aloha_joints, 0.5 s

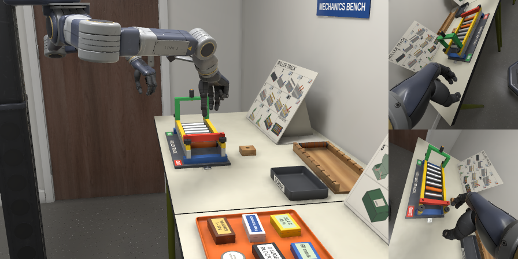R joints 77 86 -96 93 109 -55 -42, 472 -301 202, 0 0 -100, 64 77 0, 70, tips 15 4 124, 24 89 126, 7 89 125, -10 40 66, -21 39 60. L joints 92 68 -95 105 91 -62 -41, 400 300 153, -1 0 -100, -64 77 0, 30, tips 15 -25 124, 24 -69 125, 7 -69 125, -10 -40 66, -22 -39 59. Torso joints 656. Base. Camera 16 -1517 511, 30 91 -28, 95 -32 -2
[1.599, 1.187, -1.651, 1.834, 1.593, -1.089, -0.721, 0.31, 0.015, -0.025, 0.124, 0.024, -0.069, 0.125, 0.007, -0.069, 0.125, -0.010, -0.040, 0.066, -0.022, -0.039, 0.059, 1.338, 1.495, -1.668, 1.631, 1.905, -0.958, -0.725, 0.73, 0.015, 0.004, 0.124, 0.024, 0.089, 0.126, 0.007, 0.089, 0.125, -0.010, 0.040, 0.066, -0.021, 0.039, 0.060, 0.656, 0.000, 0.000, 0.000]

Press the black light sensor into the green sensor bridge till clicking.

done
